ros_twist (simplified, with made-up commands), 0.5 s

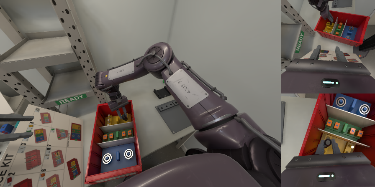R 474 -66 112, -41 -7 -91, -18 98 0, 24. L 423 259 335, 22 -60 -77, -97 -7 -23, 50. Base. Head -24 45. Camera 131 -31 645, 64 -29 -71, -41 -91 0

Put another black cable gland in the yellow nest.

right_twist: {linear: {x: -0.001, y: 0.002, z: -0.028}, angular: {x: -0.01, y: -0.01, z: 0.00}}
right_gripper: {position: 0.000}
left_twist: {linear: {x: -0.001, y: 0.001, z: 0.000}, angular: {x: 0.00, y: 0.00, z: 0.00}}
left_gripper: {position: 0.050}
cmd_vel: {linear: {x: 0.000, y: 0.000}, angular: {z: 0.000}}
head: {pan: 0.00, tilt: 0.00}
